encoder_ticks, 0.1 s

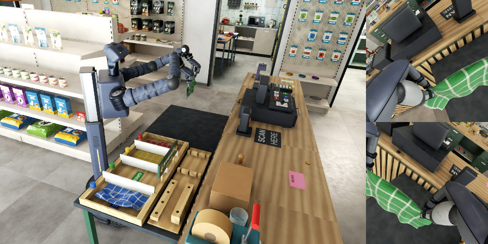R joints 110 11 -81 83 69 -99 97, 588 17 339, 9 18 -98, 90 -44 0, 0, tips 15 42 126, 17 55 127, 7 45 63, -10 43 56, -22 42 51. L joints 95 24 -56 57 78 -86 -2, 687 151 338, -4 -6 -100, -83 56 0, 0, tips 15 -39 126, 17 -52 126, 6 -45 63, -10 -43 56, -22 -42 51. Torso joints 632. Base. Camera 16 -1577 929, 28 83 -49, 95 -30 5
3296,2175,1123,2993,2834,916,3157,0,15,42,126,17,55,127,7,45,63,-10,43,56,-22,42,51,3127,2325,1415,2701,2941,1072,2028,0,15,-39,126,17,-52,126,6,-45,63,-10,-43,56,-22,-42,51,632,0,0,2048

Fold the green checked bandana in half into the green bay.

3308,2169,1132,2975,2841,908,3142,0,17,69,115,21,27,114,7,44,63,-10,43,56,-21,41,51,3146,2314,1418,2680,2942,1059,2023,0,18,-66,115,22,-26,114,6,-45,63,-10,-43,56,-22,-42,51,632,0,0,2048
